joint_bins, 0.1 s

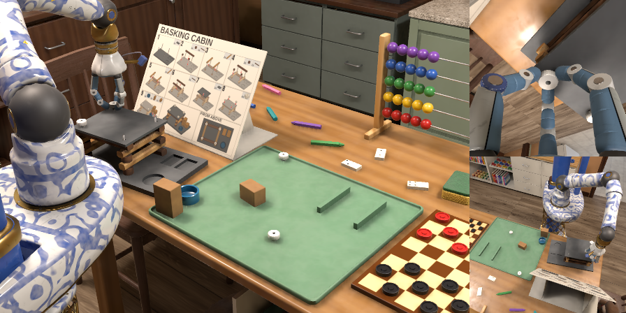R joints -57 58 -59 90 55 66 159, 540 185 132, -2 2 -100, -100 -9 2, 22, tips 0 -19 146, 17 9 146, -16 9 147. Torso joints 532. Base. Camera -785 -801 840, 79 37 -48, 41 -91 -4

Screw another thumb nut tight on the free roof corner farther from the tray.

126 127 127 130 127 126 126 42 128 127 128 128 128 128 128 128 128 128 128 128 128
